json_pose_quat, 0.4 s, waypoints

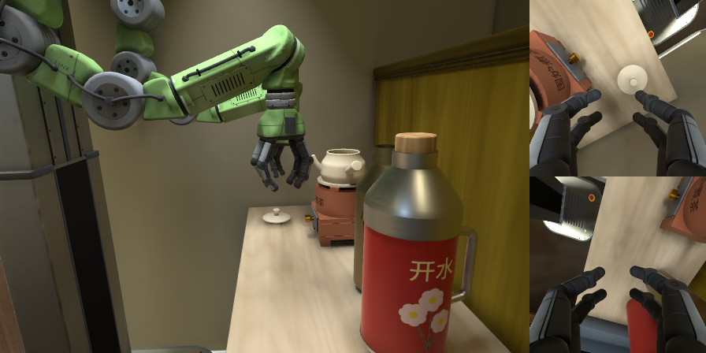R 446 -132 221, 0 0 -100, 94 34 0, 35, tips 18 -25 146, 18 25 147, -18 25 146, -18 -25 146. L 484 184 161, 0 0 -100, -81 58 0, 47, tips 18 32 147, 18 -32 147, -18 -31 147, -18 31 147. Base. Camera 406 -766 389, 0 97 -24, 100 -2 -4
{"right": {"position": [0.446, -0.132, 0.221], "rotation": [0.003, -0.574, -0.819, 0.000], "gripper": 0.035, "thumb": [0.018, -0.025, 0.146], "index": [0.018, 0.025, 0.147], "middle": [-0.018, 0.025, 0.146], "ring": [-0.018, -0.025, 0.146]}, "left": {"position": [0.484, 0.184, 0.161], "rotation": [0.002, 0.457, -0.889, 0.000], "gripper": 0.047, "thumb": [0.018, 0.032, 0.147], "index": [0.018, -0.032, 0.147], "middle": [-0.018, -0.031, 0.147], "ring": [-0.018, 0.031, 0.147]}, "base": [0.000, 0.000, 0.000]}

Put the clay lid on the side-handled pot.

{"right": {"position": [0.445, -0.132, 0.221], "rotation": [0.002, -0.574, -0.819, 0.000], "gripper": 0.034, "thumb": [0.018, -0.026, 0.146], "index": [0.018, 0.025, 0.146]}, "left": {"position": [0.458, 0.220, 0.064], "index": [0.018, -0.031, 0.147], "middle": [-0.018, -0.032, 0.147]}}
